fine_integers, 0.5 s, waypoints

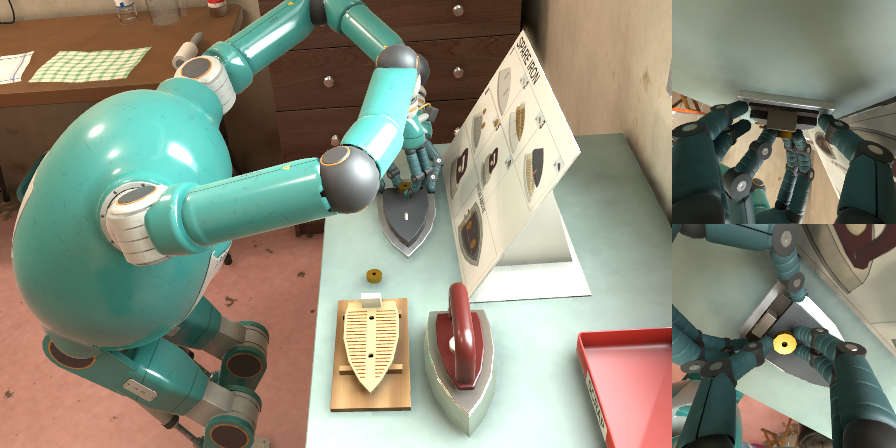R 490 18 43, 1 0 -100, 70 -71 1, 21, tips 0 -20 146, 12 18 147, -12 18 147. L 492 46 23, -9 -79 -61, 99 -4 -9, 76, tips 0 47 146, 12 -47 147, -12 -46 146. Base. Camera 491 -1167 830, -9 80 -59, 99 4 -9
49038,1819,4324,29040,11843,97,2075,0,-1951,14567,1152,1819,14697,-1151,1850,14715,49185,4635,2320,17043,17060,-9339,7642,0,4734,14552,1151,-4683,14678,-1152,-4554,14638,0,0,0

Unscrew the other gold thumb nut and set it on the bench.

49101,1760,4168,27543,15027,138,97,0,-843,14205,1151,904,14439,-1152,861,14457,49124,4753,1587,17118,17098,-9304,6135,0,2324,14254,1151,-678,13781,-1151,-4591,14638,-2,1,0
